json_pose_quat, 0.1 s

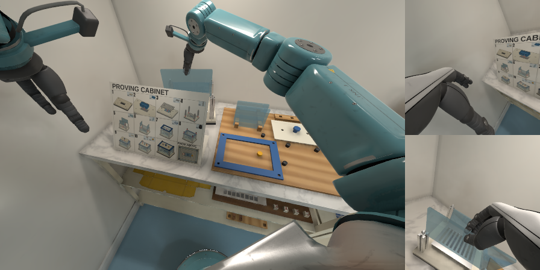R 742 -191 285, 14 24 -96, 92 -38 3, 0, tips 15 39 124, 24 53 125, 7 53 125. L 458 140 343, 0 0 -100, -82 -57 0, 96, tips 15 12 123, 21 -106 124, 4 -106 125. Base. Head -22 46. Camera 157 -30 510, 65 -26 -72, -37 -93 0
{"right": {"position": [0.742, -0.191, 0.285], "rotation": [0.063, -0.822, -0.552, -0.125], "gripper": 0.000, "thumb": [0.015, 0.039, 0.124], "index": [0.024, 0.053, 0.125], "middle": [0.007, 0.053, 0.125]}, "left": {"position": [0.458, 0.140, 0.343], "rotation": [0.001, -0.887, 0.462, -0.001], "gripper": 0.096, "thumb": [0.015, 0.012, 0.123], "index": [0.021, -0.106, 0.124], "middle": [0.004, -0.106, 0.125]}, "base": [0.000, 0.000, 0.000], "head": [-0.381, 0.798]}

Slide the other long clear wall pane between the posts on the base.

{"right": {"position": [0.742, -0.190, 0.283], "thumb": [0.017, 0.052, 0.118], "index": [0.023, 0.047, 0.123], "middle": [0.006, 0.046, 0.122]}}
